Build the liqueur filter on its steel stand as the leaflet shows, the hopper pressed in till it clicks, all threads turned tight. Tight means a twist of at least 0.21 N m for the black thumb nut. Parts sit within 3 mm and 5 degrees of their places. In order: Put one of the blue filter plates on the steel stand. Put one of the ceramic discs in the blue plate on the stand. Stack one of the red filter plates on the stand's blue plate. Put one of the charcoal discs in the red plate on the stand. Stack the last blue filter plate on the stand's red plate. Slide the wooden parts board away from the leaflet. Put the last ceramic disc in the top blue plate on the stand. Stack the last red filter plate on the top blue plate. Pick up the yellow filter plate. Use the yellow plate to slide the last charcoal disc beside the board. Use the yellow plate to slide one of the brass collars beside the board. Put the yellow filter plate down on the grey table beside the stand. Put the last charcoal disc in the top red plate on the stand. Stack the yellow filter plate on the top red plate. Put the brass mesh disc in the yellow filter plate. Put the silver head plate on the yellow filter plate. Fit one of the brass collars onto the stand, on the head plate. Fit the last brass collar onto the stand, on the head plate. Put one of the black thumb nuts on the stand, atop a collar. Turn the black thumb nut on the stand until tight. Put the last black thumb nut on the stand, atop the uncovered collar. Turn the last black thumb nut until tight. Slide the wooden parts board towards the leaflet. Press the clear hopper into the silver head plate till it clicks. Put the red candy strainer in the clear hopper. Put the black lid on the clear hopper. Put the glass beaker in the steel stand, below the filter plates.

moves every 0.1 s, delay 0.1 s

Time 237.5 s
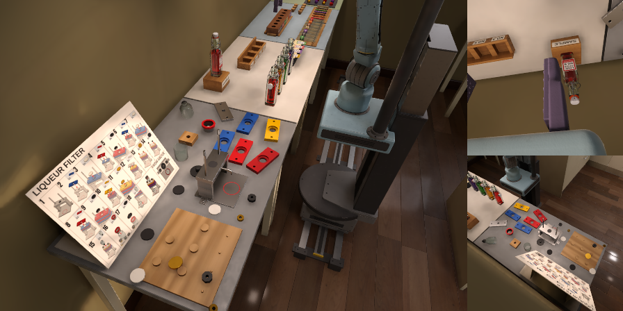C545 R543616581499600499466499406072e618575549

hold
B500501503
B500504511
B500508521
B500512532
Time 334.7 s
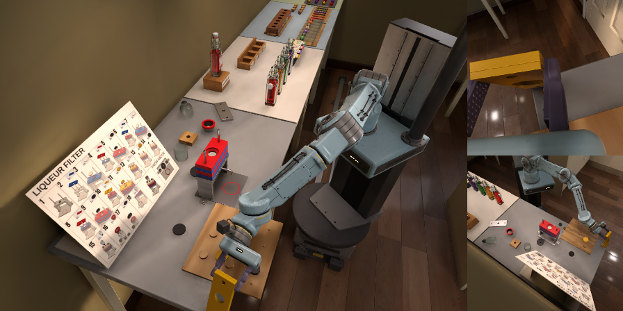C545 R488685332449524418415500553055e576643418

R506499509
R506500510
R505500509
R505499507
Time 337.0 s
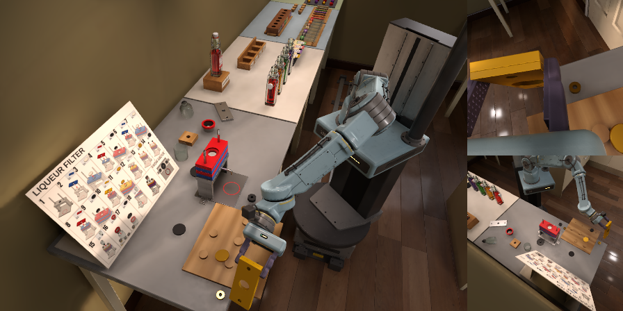C545 R503676336448526418416500554055e591625415

R506495532510511486500
R507496537512513484500
R507497538512514484500
R507497535511514485500
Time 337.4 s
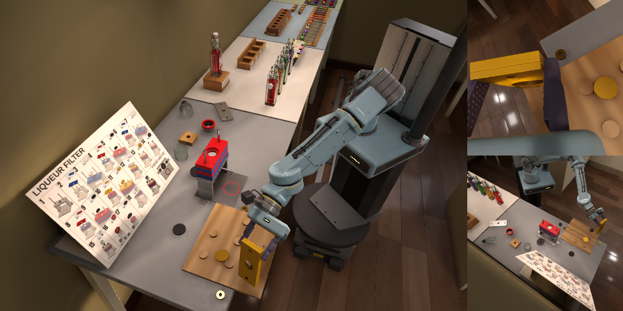C545 R505675346444544429424507564055e593609422

R506497533510514487500
R505496534509514488500e473474541
R507496535510515488500
R509498537511516487500
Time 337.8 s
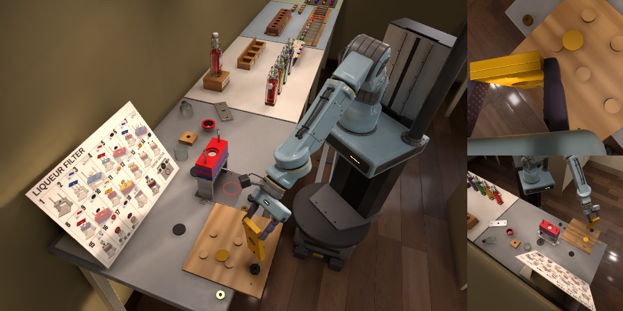C545 R508673364443567453443509582055e583595438

R508499538512516488500
R508500541508516487500
R509500544500516486500
R509501548493516485500
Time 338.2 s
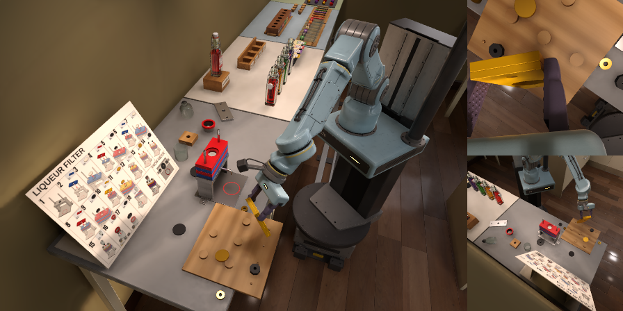C545 R512673380449583477465504594055e580589448

R509503550489516484500
R509505550487516484500
R509507551486517483500
R508509550487516482500
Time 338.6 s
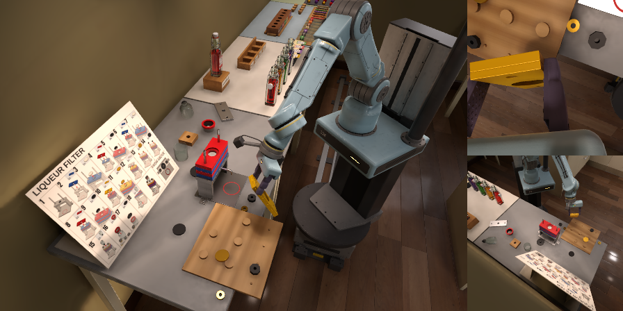C545 R516674401464590476490522597055e576580465

R506510549489516482500
R506512549490517482500
R506514548491516482500
R506516550491517481500
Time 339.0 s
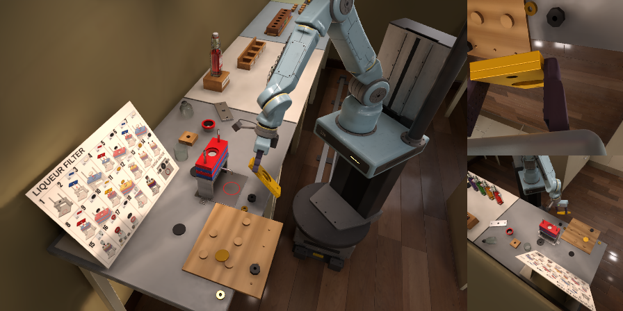C545 R519678422481593467521536591055e569578486

R505517549492517480500
R505519548494516480500
R504522547495516479500
R504524546496516479500
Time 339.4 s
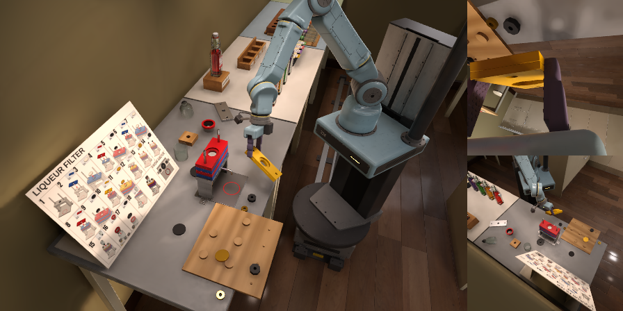C545 R521684441496592461549536579055e561582508

R503525544497515479500
R502528541498515479500
R500532540499515478500e482528525
R500529530500512483500
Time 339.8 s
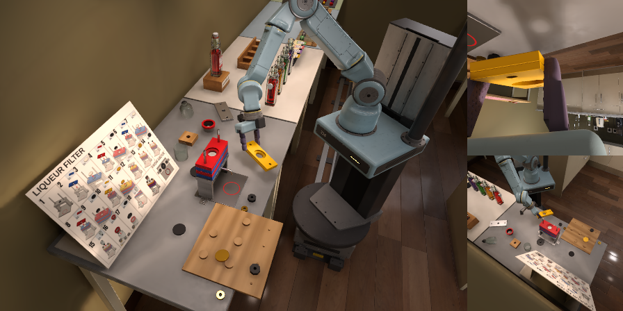C545 R522696463517587454578517561055e553592525

R500524517500508489500
R500518507500503495500
R500514502
R500511500
